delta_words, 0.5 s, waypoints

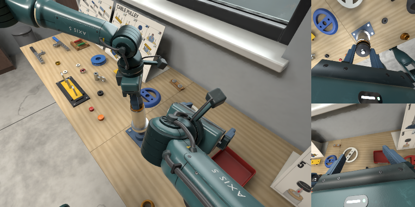R 121 361 266, 55 57 61, 74 2 -68, 110. L -74 430 397, 0 100 0, -4 0 -100, 41. Base. Camera 654, -2 75 66, 100 3 0

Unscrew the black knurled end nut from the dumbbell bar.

R right 0 L left 1 ccw 63 close 10
